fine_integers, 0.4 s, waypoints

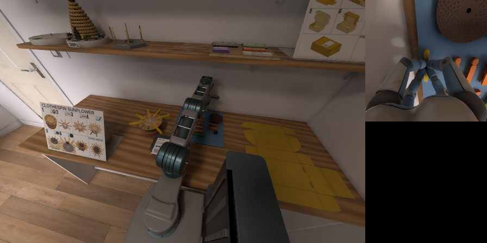R -41 -745 48, 0 -18 -98, 73 67 -12, 8, tips 0 -13 158, 14 0 158, 0 13 158, -14 0 158. Base. Head -78 44. Camera -43 82 675, 15 -70 -69, -98 -21 0
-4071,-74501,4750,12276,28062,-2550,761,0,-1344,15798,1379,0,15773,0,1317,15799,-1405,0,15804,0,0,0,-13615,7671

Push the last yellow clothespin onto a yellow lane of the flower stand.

4393,-62724,10452,11850,28471,-2029,0,0,1,15042,-466,0,14698,0,-546,14678,532,0,14650,-7,-1,0,-13602,7672
